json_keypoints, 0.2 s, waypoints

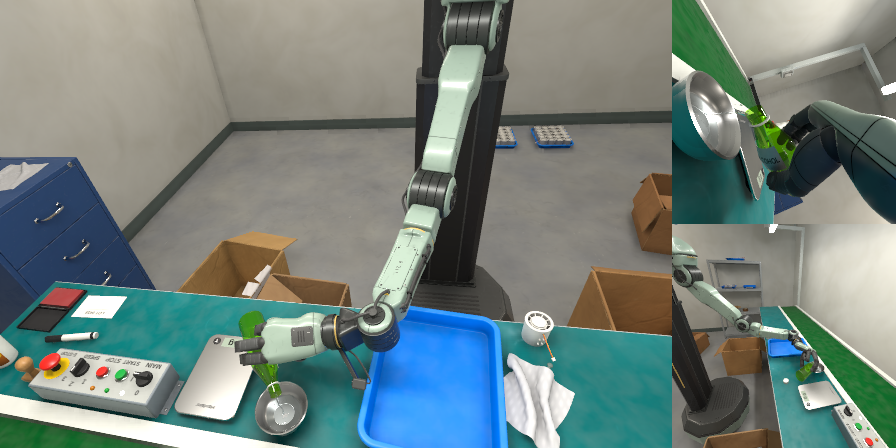R 704 -415 842, -26 -74 -62, 54 -64 54, 48, tips 20 20 149, 31 86 150, 8 88 149, -14 52 68. Camera 1094 -102 1501, -76 -22 -61, -20 97 -11
{"arm": {"points": [734.7, -325.8, 916.9, 685.1, -392.6, 823.9, 722.0, -436.5, 860.8], "thumb": [20.3, 19.8, 148.7], "index": [30.7, 86.2, 149.6], "middle": [8.4, 88.0, 149.4], "ring": [-13.7, 52.0, 67.5]}}

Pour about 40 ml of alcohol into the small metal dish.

{"arm": {"points": [733.0, -326.8, 919.6, 689.9, -397.0, 828.2, 718.1, -431.9, 857.4], "thumb": [20.4, 35.8, 146.5], "index": [29.9, 79.8, 148.5], "middle": [8.2, 79.7, 147.4], "ring": [-13.7, 52.1, 67.5]}}
